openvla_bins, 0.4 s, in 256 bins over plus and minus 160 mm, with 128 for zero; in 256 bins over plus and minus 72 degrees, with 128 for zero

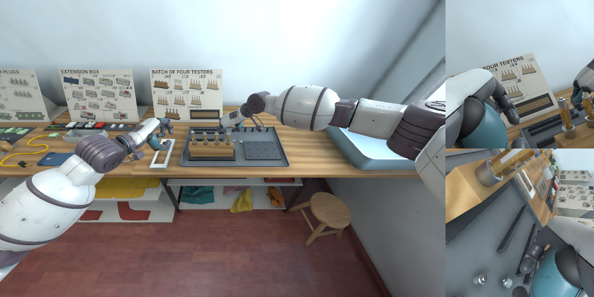R 35 -95 806, 0 32 95, -100 1 -1, 11, tips 24 36 133, 26 80 135, 9 54 93. L -217 -43 623, 40 25 88, -7 97 -24, 10, tips 24 -36 133, 26 -80 135, 9 -54 93. Base. Head 0 45. Camera 544, 0 -71 -71

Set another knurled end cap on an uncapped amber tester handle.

130 126 126 153 126 127 23 128 128 128 128 128 128 128 128 128 128 128 128 128 128 128 23 128 128 128 128 128 128 128 128 128 128 128 128 128 128
